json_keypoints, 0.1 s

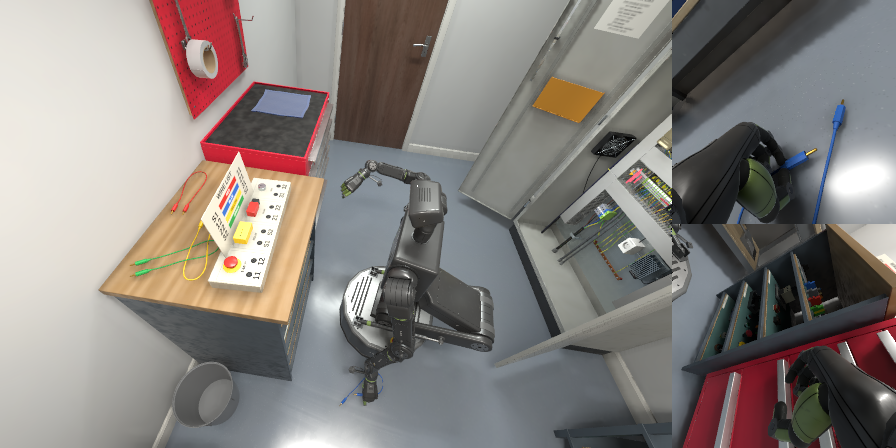R 424 -345 621, 48 10 -87, 16 97 20, 15, tips 17 26 107, 17 68 107, 6 43 74, -10 40 66, -22 39 60. L -20 422 11, 2 -1 -100, 35 -94 1, 0, tips 18 -38 106, 19 -57 107, 6 -45 63, -10 -43 56, -22 -42 51. Base. Camera 172 718 1630, 17 -63 -76, -93 -35 8
{"right": {"points": [367.1, -357.4, 726.0, 421.4, -361.9, 617.7, 426.8, -328.3, 624.6], "thumb": [17.2, 26.1, 106.6], "index": [17.1, 68.5, 107.4], "middle": [6.0, 43.2, 74.4], "ring": [-9.7, 39.7, 65.7], "little": [-21.5, 38.9, 59.7]}, "left": {"points": [-22.5, 422.7, 130.5, -16.5, 412.4, 10.7, -23.5, 431.1, 10.4], "thumb": [17.6, -37.9, 105.7], "index": [19.2, -56.7, 106.6], "middle": [6.4, -45.0, 62.7], "ring": [-10.1, -42.8, 55.8], "little": [-21.8, -41.6, 50.9]}, "base": [0.0, 0.0, 0.000]}

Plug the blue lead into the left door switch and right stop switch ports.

{"right": {"points": [367.1, -357.5, 726.1, 421.5, -361.9, 617.8, 426.9, -328.3, 624.7]}, "left": {"points": [-24.4, 426.9, 147.9, -17.6, 417.6, 28.0, -24.6, 436.5, 27.8], "thumb": [18.3, -41.8, 104.0], "index": [19.6, -53.3, 105.1], "middle": [6.4, -44.2, 63.3], "ring": [-10.6, -42.5, 55.9], "little": [-21.1, -40.8, 51.6]}, "base": [0.1, 0.1, 0.000]}
